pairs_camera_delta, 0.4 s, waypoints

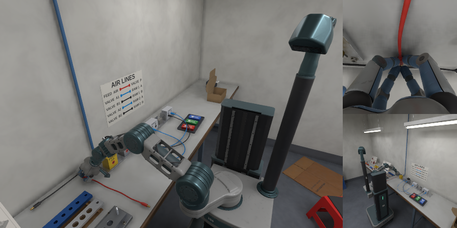R -481 343 1054, -56 61 56, -78 -15 -61, 9, tips 0 -13 160, 20 0 160, 0 14 158, -11 0 158. Base. Camera 822, -1 -88 -47

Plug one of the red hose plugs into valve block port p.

position x=+0 y=+1 z=+0 grip=-9 thumb thumb_x=+0 thumb_y=+10 thumb_z=-4 index index_x=-13 index_y=+0 index_z=-5 middle middle_x=+0 middle_y=-11 middle_z=-3 ring ring_x=+10 ring_y=+0 ring_z=-3 | base forward=+0 left=+0 turn_left=+0.0
